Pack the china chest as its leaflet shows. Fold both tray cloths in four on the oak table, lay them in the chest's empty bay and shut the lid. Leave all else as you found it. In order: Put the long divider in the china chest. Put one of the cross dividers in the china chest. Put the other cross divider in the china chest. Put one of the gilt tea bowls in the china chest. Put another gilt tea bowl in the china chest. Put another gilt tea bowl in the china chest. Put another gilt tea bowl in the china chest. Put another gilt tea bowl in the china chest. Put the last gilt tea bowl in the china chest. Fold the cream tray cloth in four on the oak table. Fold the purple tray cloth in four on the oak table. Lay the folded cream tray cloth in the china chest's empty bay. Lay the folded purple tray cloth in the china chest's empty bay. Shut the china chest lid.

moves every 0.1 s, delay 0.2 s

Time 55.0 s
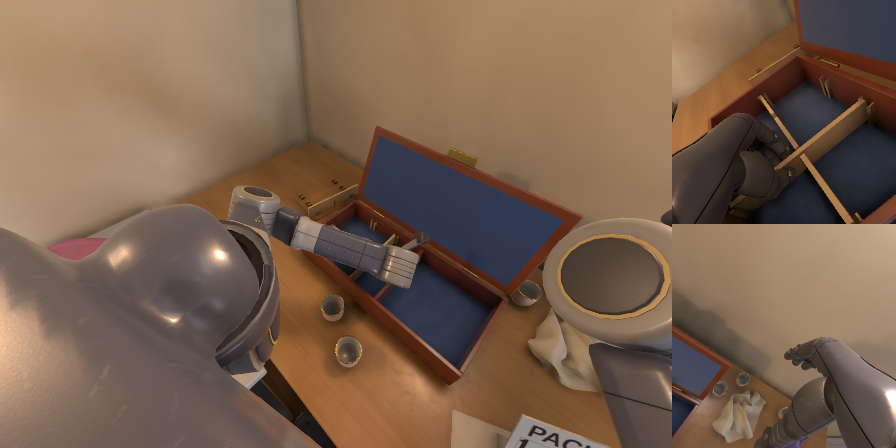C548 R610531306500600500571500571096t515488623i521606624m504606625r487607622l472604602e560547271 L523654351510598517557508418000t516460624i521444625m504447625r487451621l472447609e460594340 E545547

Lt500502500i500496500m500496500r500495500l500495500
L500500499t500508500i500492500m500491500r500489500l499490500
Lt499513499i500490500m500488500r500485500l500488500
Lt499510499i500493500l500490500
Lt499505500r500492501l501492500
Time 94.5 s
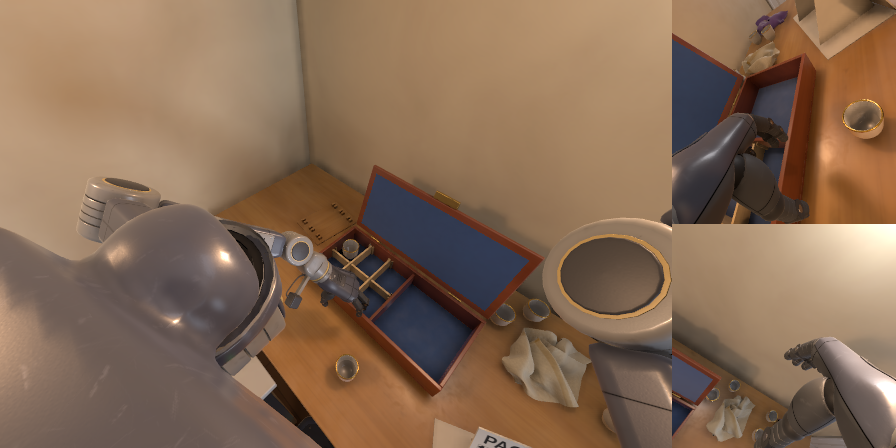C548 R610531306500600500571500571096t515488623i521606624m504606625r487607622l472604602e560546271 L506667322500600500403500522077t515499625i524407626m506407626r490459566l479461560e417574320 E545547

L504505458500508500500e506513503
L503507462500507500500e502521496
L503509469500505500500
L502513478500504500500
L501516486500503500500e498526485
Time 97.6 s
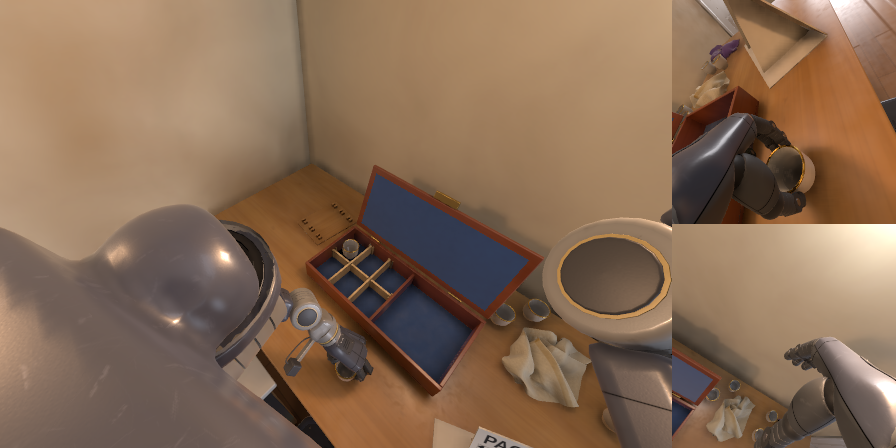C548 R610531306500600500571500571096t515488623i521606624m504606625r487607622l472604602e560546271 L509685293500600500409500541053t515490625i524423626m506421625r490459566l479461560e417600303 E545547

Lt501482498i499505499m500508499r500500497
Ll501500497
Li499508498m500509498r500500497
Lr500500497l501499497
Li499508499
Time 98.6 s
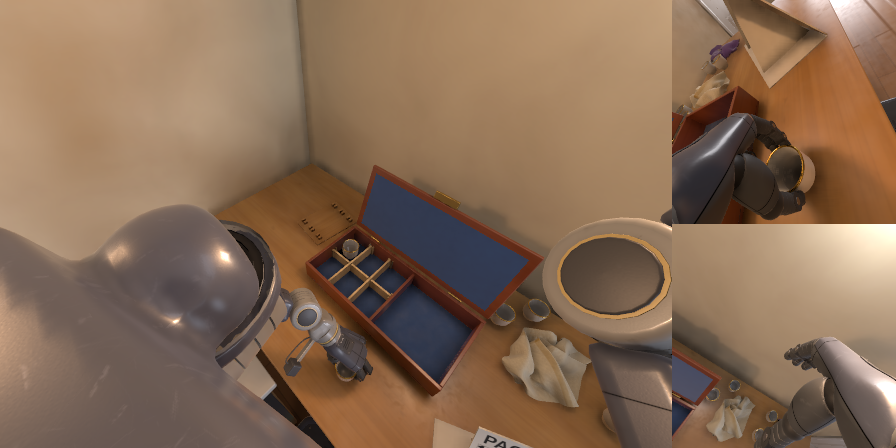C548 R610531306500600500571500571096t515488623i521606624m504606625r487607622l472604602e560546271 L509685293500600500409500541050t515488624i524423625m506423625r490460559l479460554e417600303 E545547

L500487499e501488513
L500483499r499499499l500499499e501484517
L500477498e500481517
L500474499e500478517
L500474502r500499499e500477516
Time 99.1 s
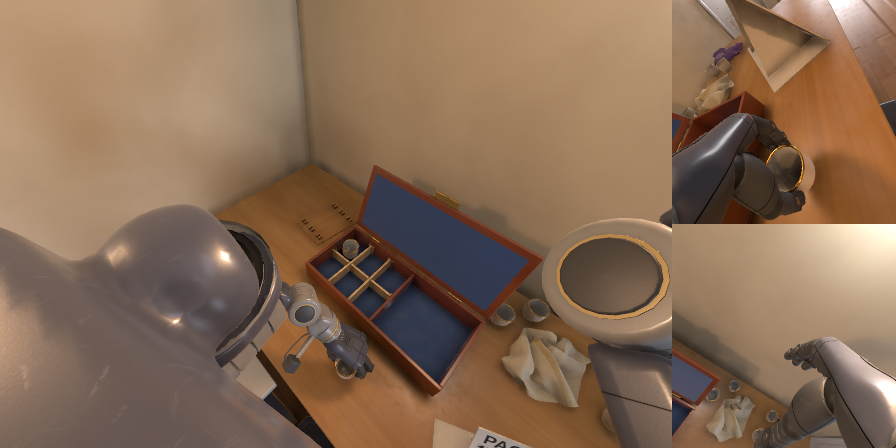C548 R610532306500600500571500571096t515488623i521606624m504606625r487607622l472604602e560547271 L509679293500600500409500541050t515488624i524423625m506423625r490458557l479459552e417595309 E545547

L499476506500498500500e497479510
L497480512500496500500e496481505
L496485519500494500500e495481503
L494490525500492500500
L493494530500491500500
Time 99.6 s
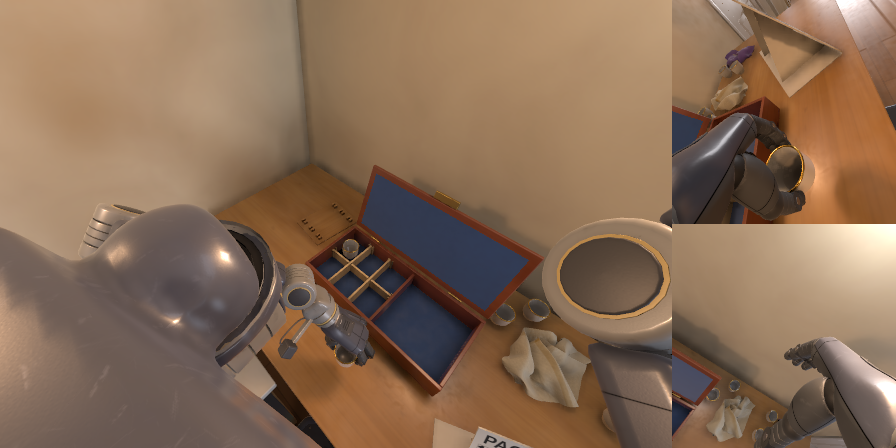C548 R610531306500600500571500571096t515488623i521606624m504606625r487607622l472604602e560546271 L508666298500600500407500537050t515488624i524423625m506423625r490457556l478459551e415583315 E545547

L493496534501490500500
L493496535501489500500
L492496535500489500500
L492497535500490500500
L493497534500490500500
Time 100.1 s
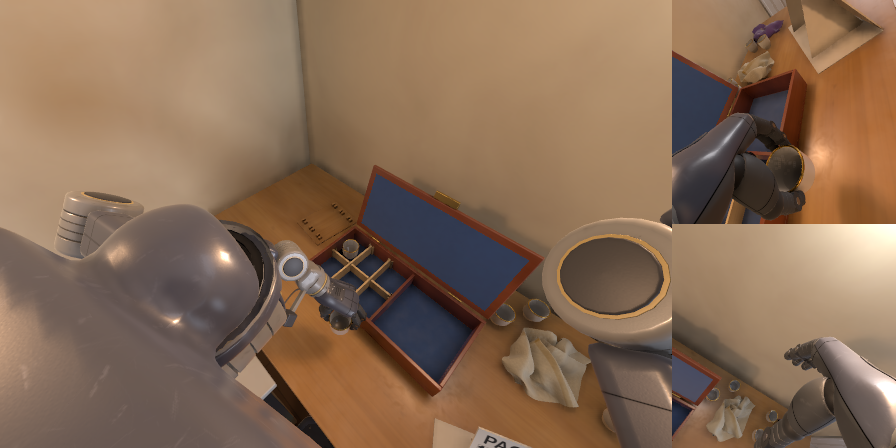C548 R610531306500600500571500571096t515488623i521606624m504606625r487607622l472604602e560547271 L505663316500600500402500519050t515488624i524423625m506423625r490457556l478459551e412575314 E545547

L493498534500489500500
L494498535501489501500
L495498536501489501500
L496499536500489500500e504502506
L496500535500489500500e505502507
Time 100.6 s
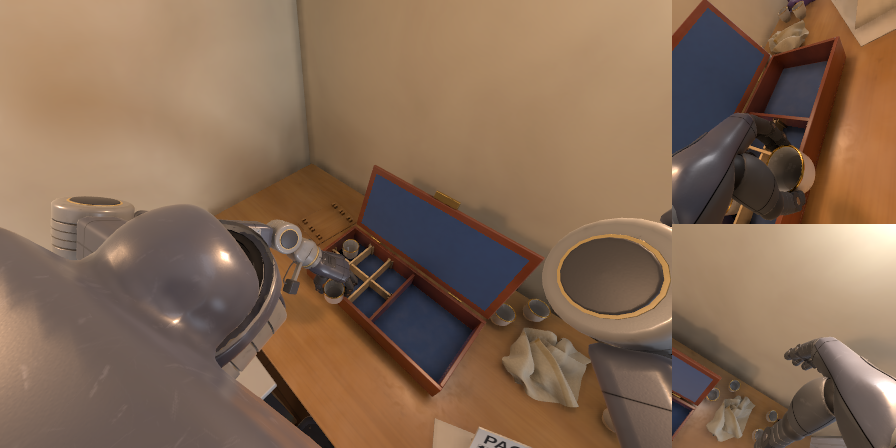C548 R610531306500600500571500571096t515488623i521606624m504606625r487607622l472604602e560547271 L501662336500600500400500498050t515488624i524423625m506423625r490457556l478459551e411575311 E545547

L496500535501488500500e506502508
L497500534501488500500e507502509
L497500534501489500500e508503510
L497501532501490500500e508502510
L497503526501491500500
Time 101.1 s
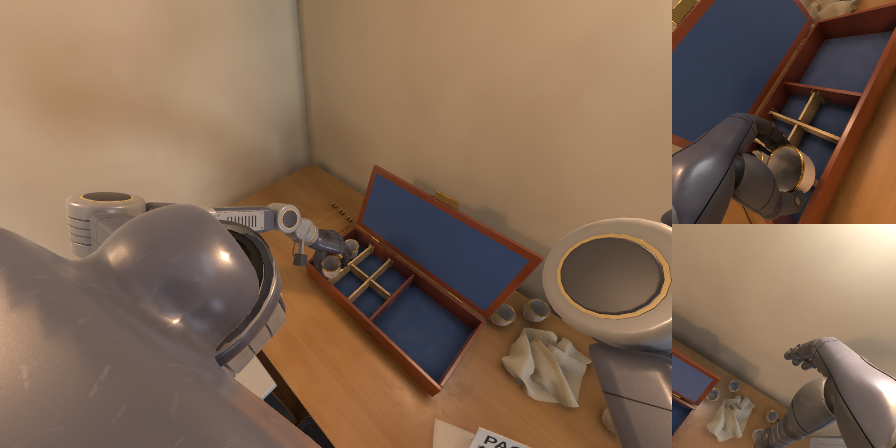C548 R610531306500600500571500571096t515488623i521606624m504606625r487607622l472604602e560547271 L499662357500600499403500476050t515488624i524423625m506423625r490457556l478459551e414576315 E545547

L498505520500493500500
L499505513500496500500
L499505507501497500500
L499504502
L500502499
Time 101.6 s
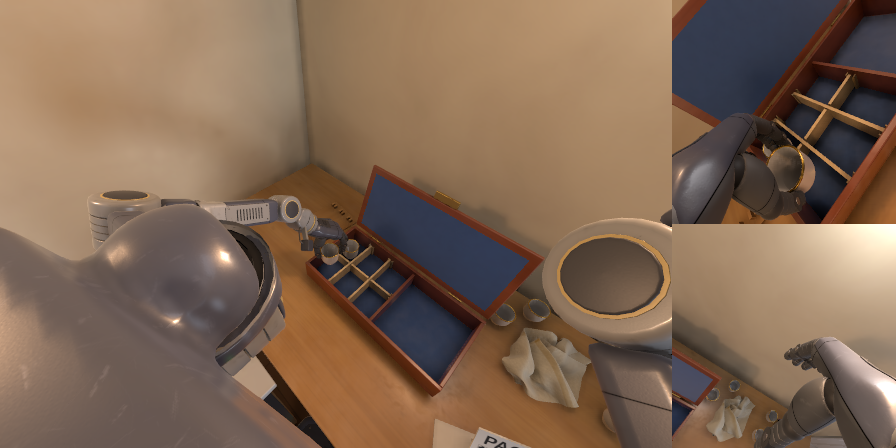C548 R610531306500600500571500571096t515488623i521606624m504606625r487607622l472604602e560546271 L497665369500600499407500464050t515488624i524423625m506423625r490457556l478459551e417579319 E545547

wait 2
L500499499
hold
L500500498
L500502498
L500505499
L500510499
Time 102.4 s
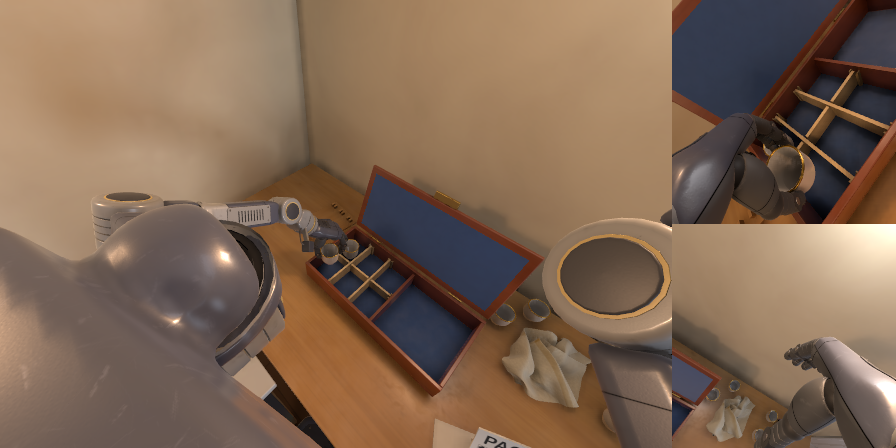C548 R610531306500600500571500571096t515488623i521606624m504606625r487607622l472604602e560547271 L497666369500600500407500463050t515488624i524423625m506423625r490457556l478459551e418580319 E545547

L500515499
L500517499
L501517499e507512502
L501515499
L500513499
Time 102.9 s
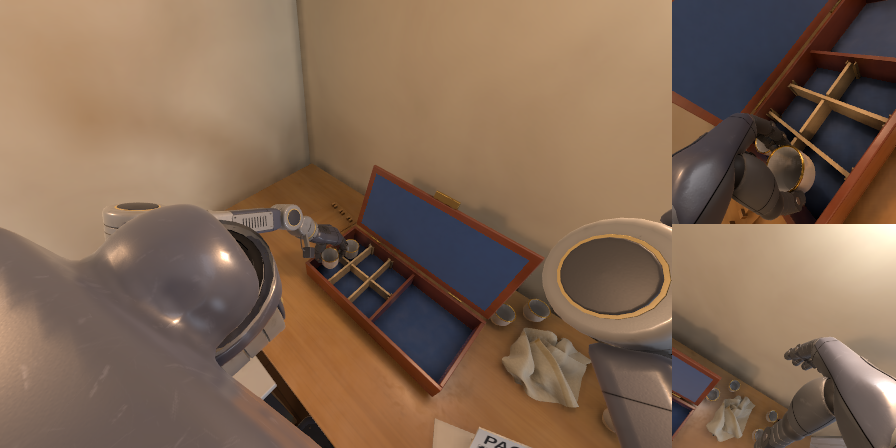C548 R610531306500600500571500571096t515488623i521606624m504606625r487607622l472604602e560547271 L497673370500600500407500463050t515488624i524423625m506423625r490457556l478459551e419586318 E545547

L500510498
L500508498
L500507499
L500505499
L500503498
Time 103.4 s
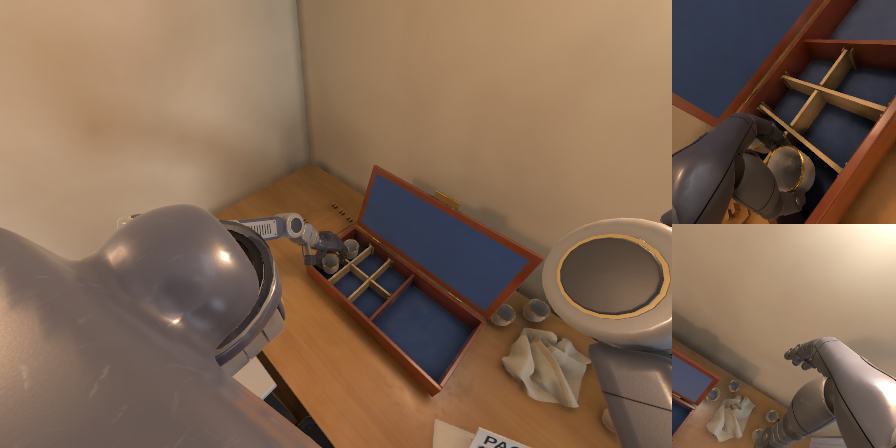C548 R610531306500600500571500571096t515488623i521606624m504606625r487607622l472604602e560547271 L497681370500600500407500463050t515488624i524423625m506423625r490457556l478459551e422591318 E545547

L500501499
L500500499
hold
hold
Lt500489499i500505499m500506498
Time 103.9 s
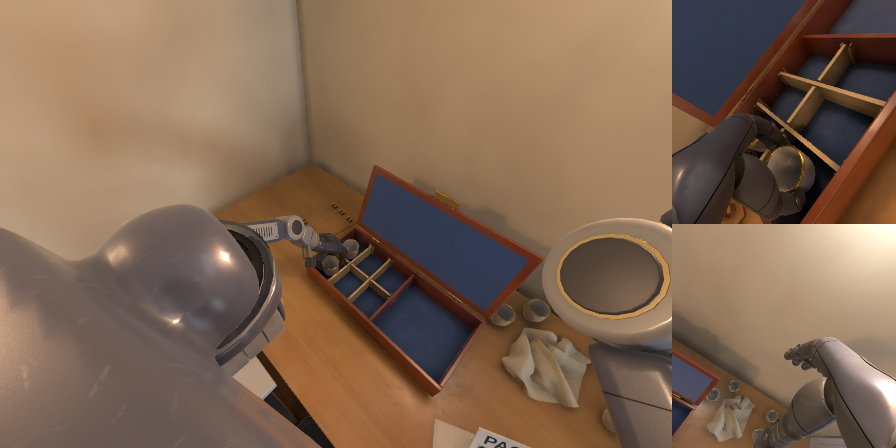C548 R610531306500600500571500571096t515488623i521606624m504606625r487607622l472604602e560547271 L498683370500600500407500463050t515488624i524423625m506423625r490457556l478459551e422593318 E545547

Lt500497500i500502500m500502500
Lt500501500i500499500m500499500
Lt500502500i500497500m500498500
Lt500503500i500496500m500496500
Lt500503500
hold
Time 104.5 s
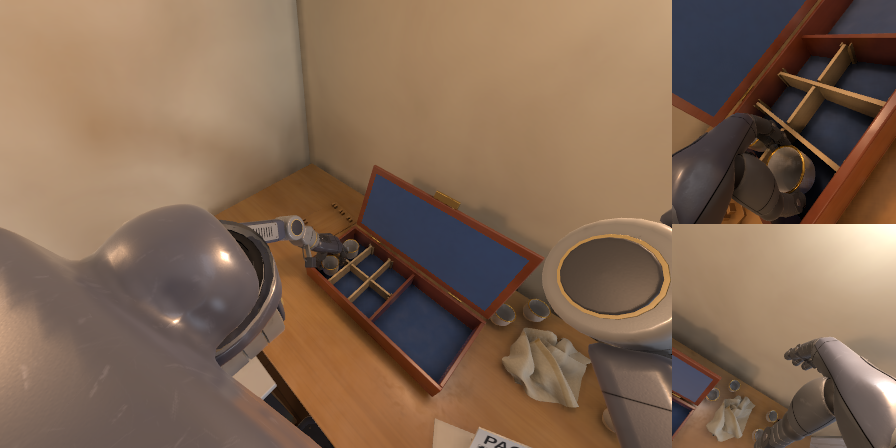C548 R610531306500600500571500571096t515488623i521606624m504606625r487607622l472604602e560547271 L498683370500600500407500463054t515490624i524421625m506421625r490457556l478459551e422593318 E545547

Lt500499500i500497500m500497500r500500503l500501502
Lt500498500r500501504l500502505
Lr500502507l500501504
Lt500498500r500501504
Lr500499503l500500502
Lr500500502
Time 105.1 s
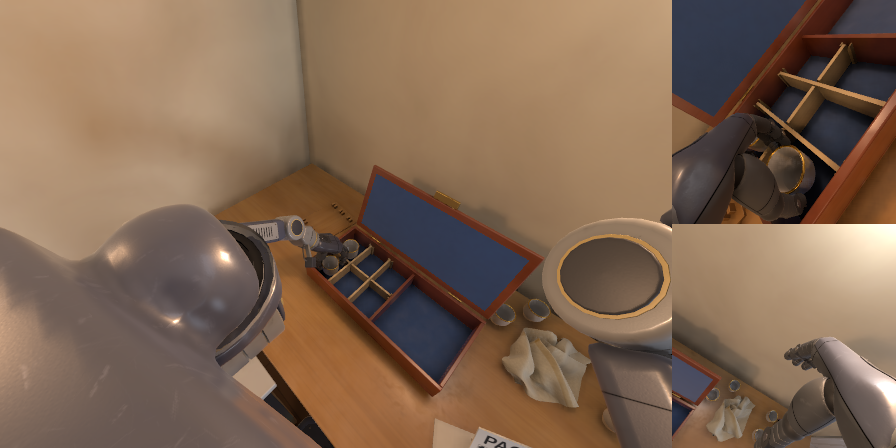C548 R610531306500600500571500571096t515488623i521606624m504606625r487607622l472604602e560547271 L498683370500600500407500463059t515491624i524417625m506417625r490459560l478460555e422593318 E545547

Lr500500502
L500497499l501500502
L500494499r500501502
L500490499
L500487498
L500483498l500501501e497486505
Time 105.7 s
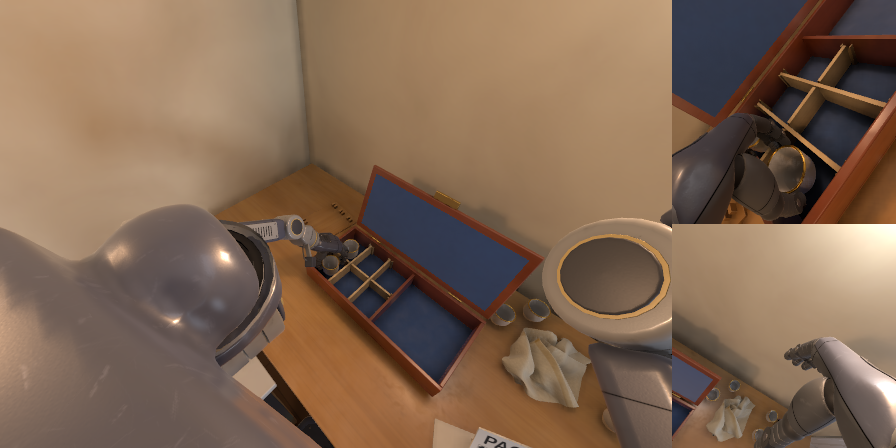C548 R610531306500600500571500571096t515488623i521606624m504606625r487607622l472604602e560547271 L498682370500600500407500463059t515490624i524417625m506417625r490459565l479460558e422592318 E545547

L498480498t500501500i500499500m500499500
L496477497500499500500
L493474496500498500500t500502500i500498500m500498500
L488471494500497500500
L485469493500495500500t500503500i500497500m500497500e486473492
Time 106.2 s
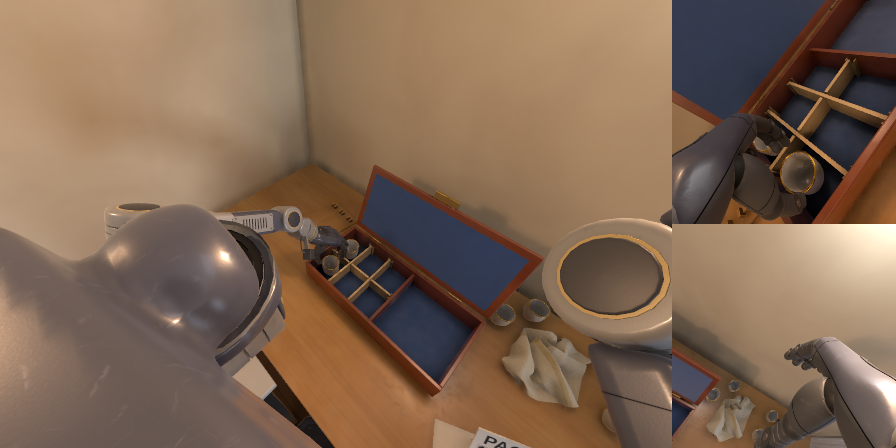C548 R610531306500600500571500571096t515488623i521606624m504606625r487607622l472604602e560547271 L497672369500600500407500462059t515490624i524416625m506416625r490460566l479461559e419584318 E545547

L481468492500494500500e485469489
L478467491499493500500t500504500i500496500m500496500
L478466490499493500500
L479468490500494500500t500503500i500497500m500497500
Re501500500 L482473492500495500500e491476483
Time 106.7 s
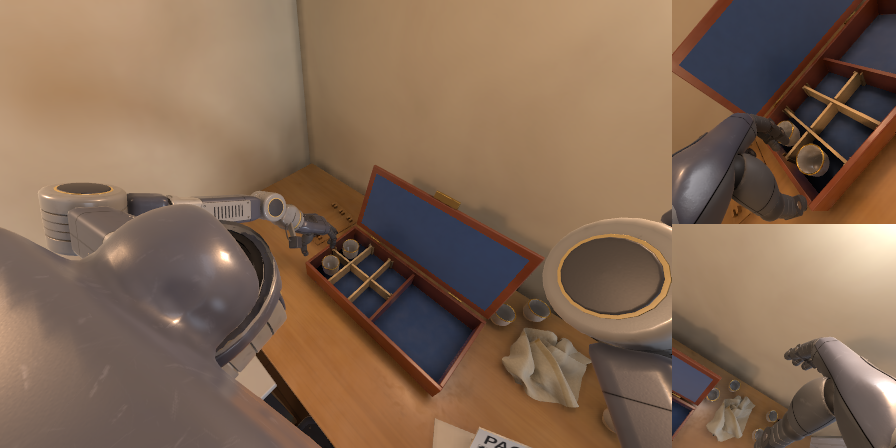C548 R610531306500600500571500571096t515488623i521606624m504606625r487607622l472604602e560546271 L487655366500600500412500453066t515494624i524413625m506413625r490460566l479461559e410569312 E545547

L486479494500496500500m500498500e497468492
L491486496500497500500t500501500e502470499
L494491498500498500500e503479501
hold
L499498498
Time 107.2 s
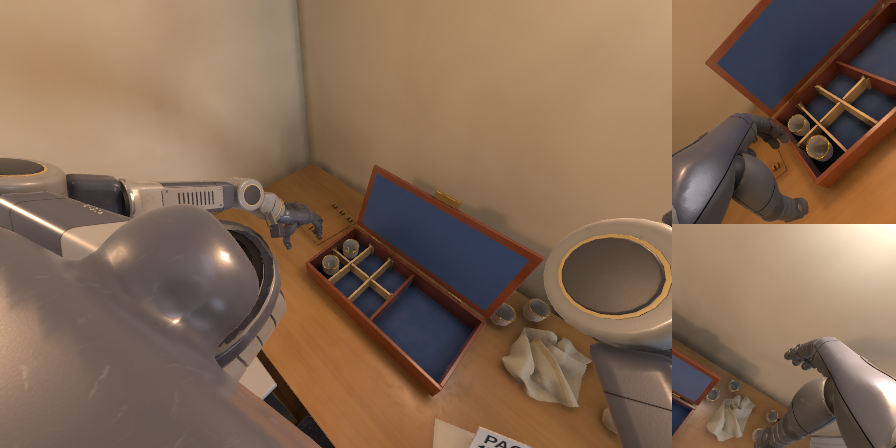C548 R610531306500600500571500571096t515488623i521606624m504606625r487607622l472604602e560546271 L479642363500600500416500445072t515497624i524410626m507409625r490460566l479461559e406553304 E545547

hold
hold
hold
hold
L501499499
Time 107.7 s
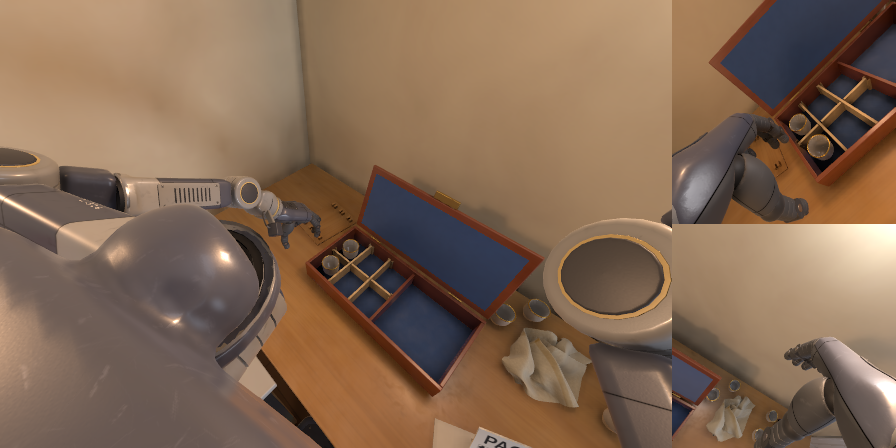C548 R610531306500600500571500571096t515488623i521606624m504606625r487607622l472604602e560547271 L478641363500600500417500445073t515497624i524410626m507409625r490460566l479461559e407551303 E545547

L501499498
hold
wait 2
E491500
E469502
E438505
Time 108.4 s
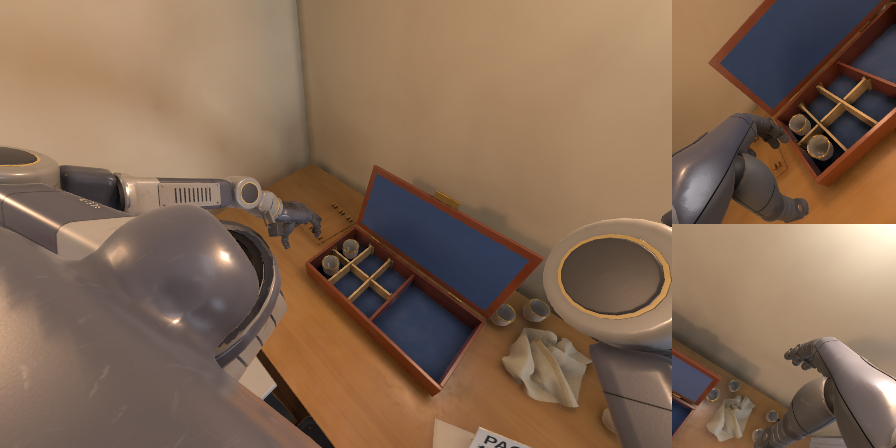C548 R610531306500600500571500571096t515488623i521606624m504606625r487607622l472604602e560547271 L478641362500600500417500445073t515497624i524410626m507409625r490460566l479461559e407550304 E545547

E406509
E379511
E363513
E359513
E367512
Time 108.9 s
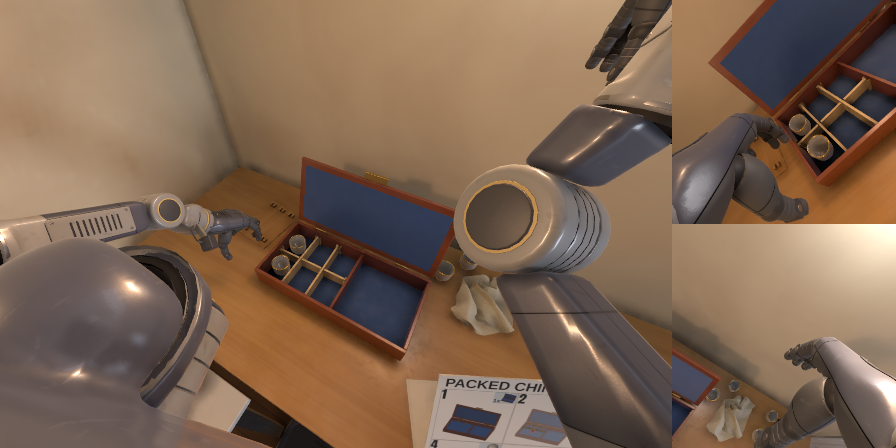C550 R575531339500600500541500591096t515488623i521606624m504606625r487607622l472604602e541546289 L432640345500600500442500419073t515497624i524410626m507409625r490460566l479461559e386550265 E524549

E387510
E417508
E452505
hold
hold
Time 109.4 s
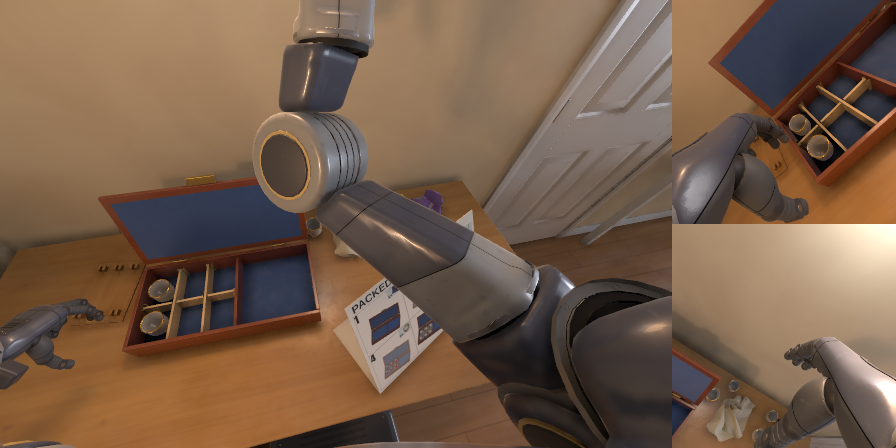C553 R489529361500600500475500597096t515488623i521606624m504606625r487607622l472604602e494545300 L374639276500600500506500400073t515497624i524410626m507409625r490460566l479461559e388548184 E485553

hold
hold
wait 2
B500500501
B501498509
B503496523
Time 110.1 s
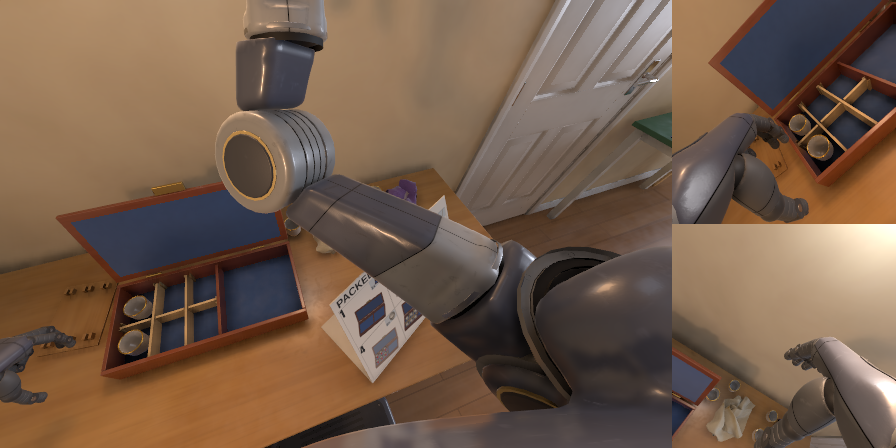C554 R479529360500600500467500595096t515488623i521606624m504606625r487607622l472604602e489544300 L370639266500600500513500401073t515497624i524410626m507409625r490460566l479461559e392548176 E481553

B505494538
B507492550
L501500500 B508490560
B509489566
B510489569
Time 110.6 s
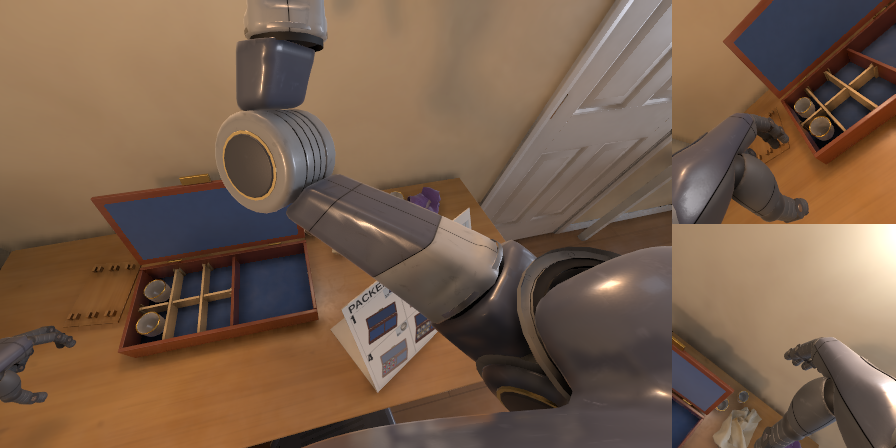C554 R479529360500600500467500595096t515488623i521606624m504606625r487607622l472604602e490544300 L370639266500600500513500401073t515497624i524410626m507409625r490460566l479461559e391548178 E481553

B510489569
B509490566
B507491559
B506493548
B505494535
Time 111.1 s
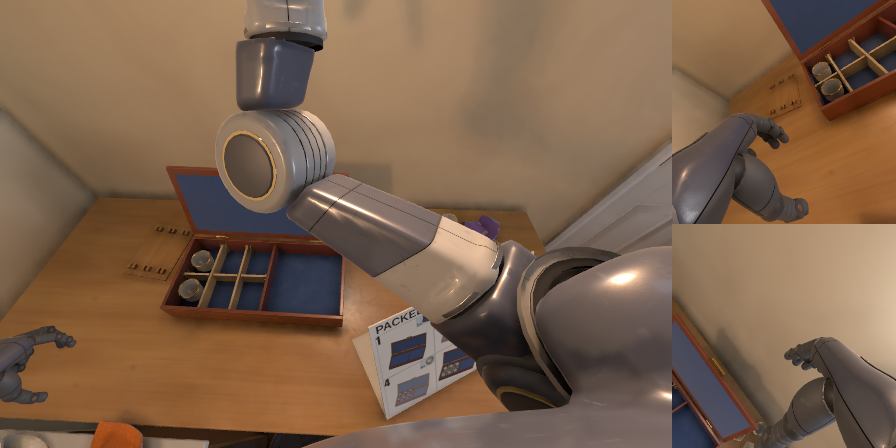C554 R479529360500600500467500595096t515488623i521606624m504606625r487607622l472604602e490544299 L370639266500600500513500401073t515497624i524410626m507409625r490460566l479461559e390548178 E481553

B503496521
hold
hold
hold
hold
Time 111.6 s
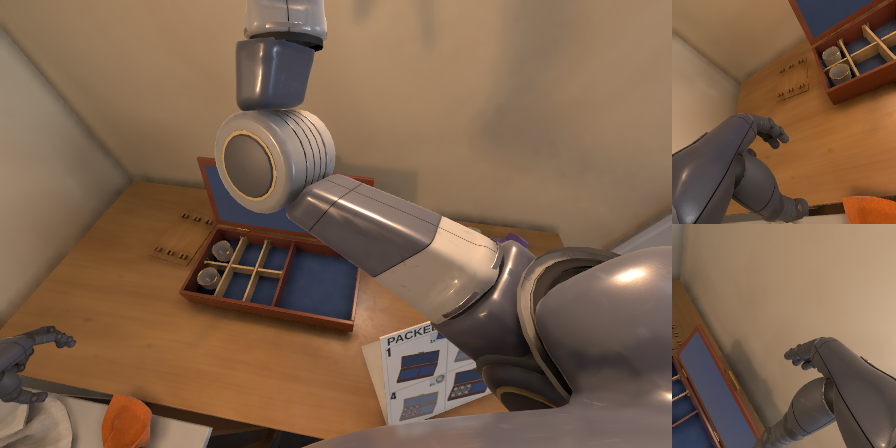C554 R479529360500600500467500595096t515488623i521606624m504606625r487607622l472604602e488544299 L370639266500600500513500401073t515497624i524410626m507409625r490460566l479461559e392548176 E481553

hold
hold
hold
hold
Rr500497501
Ri501500500m501500500r500476499l501488505
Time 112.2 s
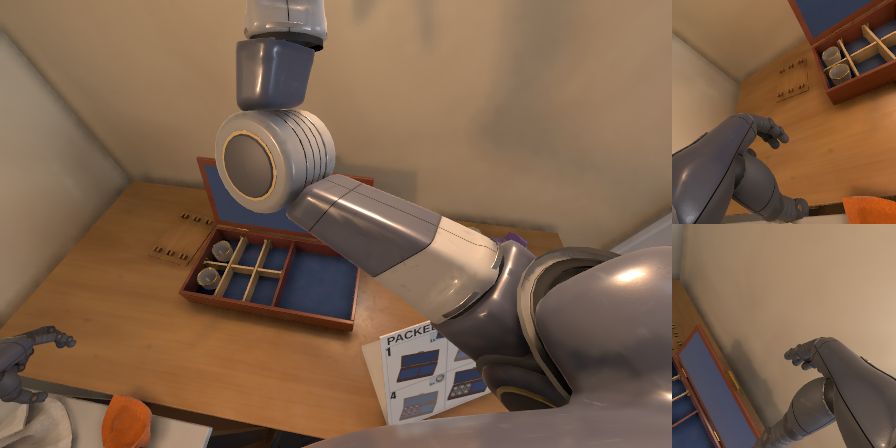C554 R479529360500600500467500595096t515488623i521606624m504606625r487607622l472604602e489544300 L370639266500600500513500401073t515497624i524410626m507409625r490460566l479461559e392548176 E481553

Ri502500500m502500500r501442481l505457504
Rr502439455l507437481
Ri502500500r503460449l506449455
Rl502476457
Rr501499487
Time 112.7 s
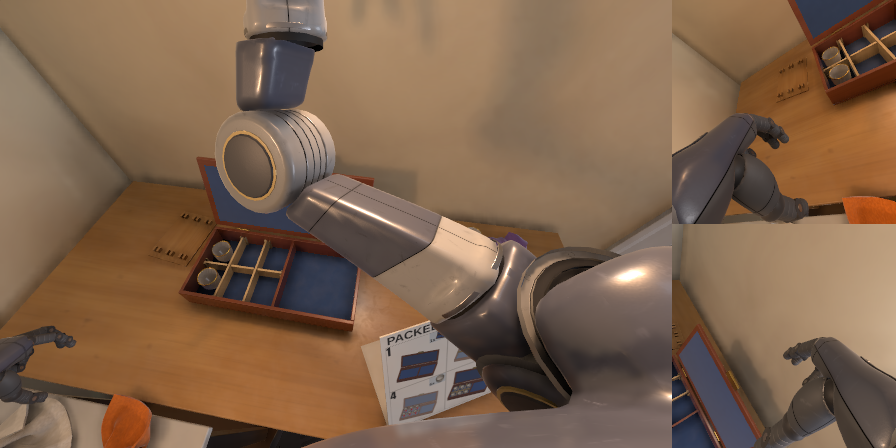C554 R479529360500600500467500595096t515488623i523605624m506606625r489544593l477550598e489544300 L370639266500600500513500401073t515497624i524410626m507409625r490460566l479461559e392548176 E481553

Rl501500494
R503500499r500500496l501500496
R505503498
R510506497500499500500r500500498l500500498e495503494
R515511495r500500499l500500499e493506492
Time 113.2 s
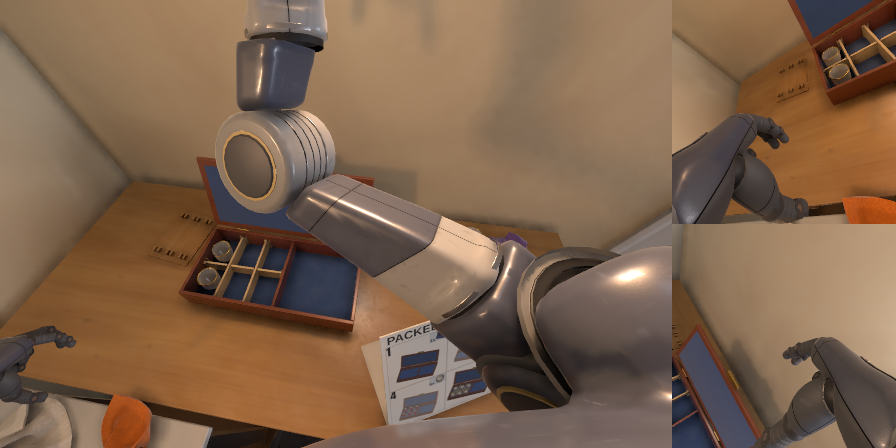C554 R479529360500600500467500595096t515488623i524605624m506606625r490540568l479538561e489544300 L370639266500600500513500401073t515497624i524410626m507409625r490460566l479461559e392548176 E481553

R521516494500498500500e493511492
R527521493500497500500e492512491
R531524492500497500500e491511488
R533526491500497500500e491507486
R533527490e491503484
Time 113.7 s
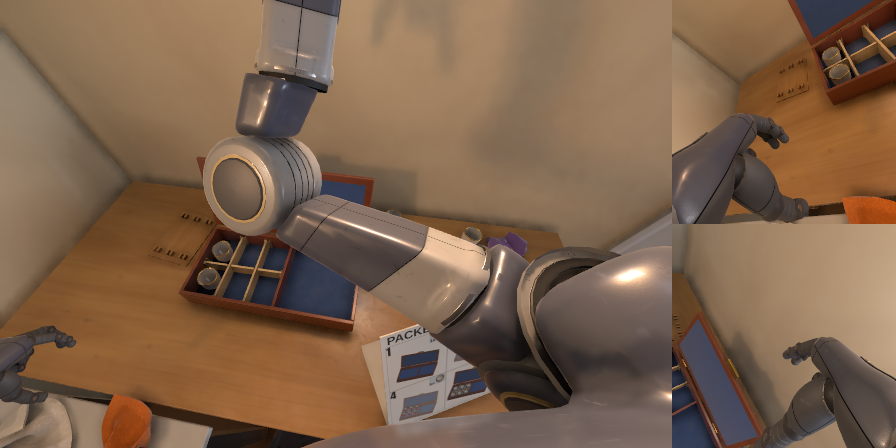C554 R490539357500600500464500593096t515488623i524605624m506606625r490540566l479539560e485549296 L370639266500600500513500401073t515497624i524410626m507409625r490460566l479461559e392549176 E481553

R533527490500497499500e491495481
R534527491500497499500e493492483
R534527491500497500500e497493491
R534527491500497500500e500496498
R534527491500497499500e502498503
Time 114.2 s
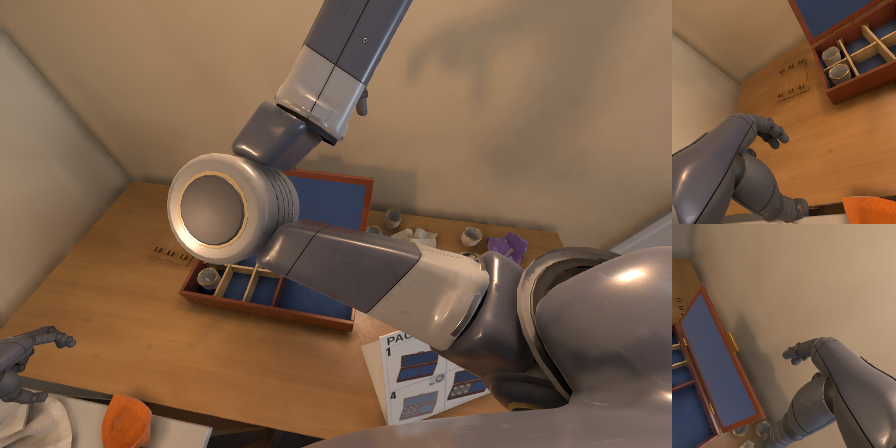C554 R508554352500600500459500591096t515488623i524605624m506606625r490540566l479539560e481549287 L370639266500600500513500401073t515497624i524410626m507409625r490460566l479461559e392548176 E481553

R533527491500497499500e503497505
R533527491500497500500e504495507
R534527491500497500500e506494511
R534527491500497499500e509491513
R534527491500497499500e510491515
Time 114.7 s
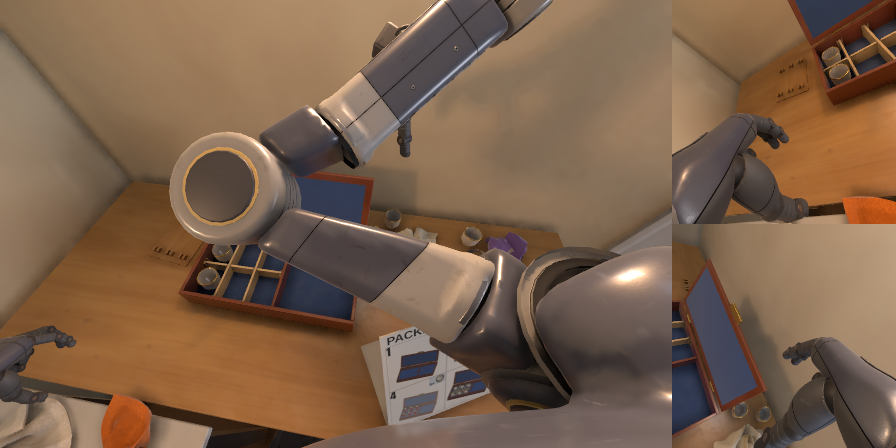C554 R525569348499600500454500589096t515488623i524605624m506606625r490540566l479539560e482546289 L370639266500600500513500401073t515497624i524410626m507409625r490460566l479461559e392548176 E481553

R533528491500497500500e513492519
R531529492500497500500t500501500m500499500e516490520
R527531493500496500500e515495520
R523533495500496500500i500497501e515505522
R518535497500496500500t500502501i500498501m500498500e513511521
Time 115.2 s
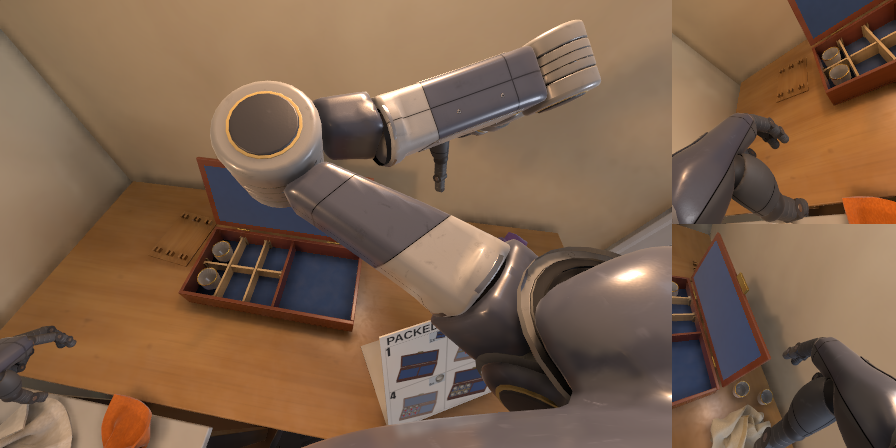C554 R542586343500600500448500586096t515488623i524605624m506606625r490540566l479539560e488541298 L370639266500600500513500401073t515497624i524410626m507409625r490460566l479461559e392549176 E481553

R513538498500495500500t500504501i500496501m500495500e512508517
R510541499500495499500t500509502i500496501m500498500e510511514
R507542500500495499500t500503501i500499500e508518513
R506542501501495500500t500505501i500499500m500498500e510522514
R506542501501494500500t500515502i499493502m500491501r500501498l500501498e512524514
